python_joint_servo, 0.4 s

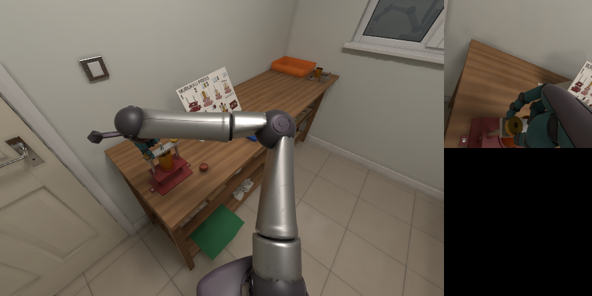R joints 18 53 95 91 -88 81 72, 530 278 196, 0 0 -100, 100 10 0, 4, tips 1 33 125, 29 59 125, 6 45 70, -10 41 63, -22 40 56. Torso joints 618. Base. Camera 22 133 649, 70 -19 -68, -26 -97 0
arm.servo_j([0.315, 0.930, 1.654, 1.580, -1.539, 1.408, 1.249])
arm.gripper.move(0.004)
arm.move_thumb(0.001, 0.033, 0.125)
arm.move_index(0.029, 0.059, 0.125)
arm.move_middle(0.006, 0.045, 0.070)
arm.move_ring(-0.010, 0.041, 0.063)
arm.move_little(-0.022, 0.040, 0.056)
torso.move(0.618)
base.move(0.000, 0.000, 0.000)

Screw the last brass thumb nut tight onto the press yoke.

arm.gripper.move(0.000)
arm.move_thumb(0.017, 0.043, 0.121)
arm.move_index(0.021, 0.049, 0.120)
arm.move_ring(-0.010, 0.041, 0.062)
arm.move_little(-0.022, 0.040, 0.055)
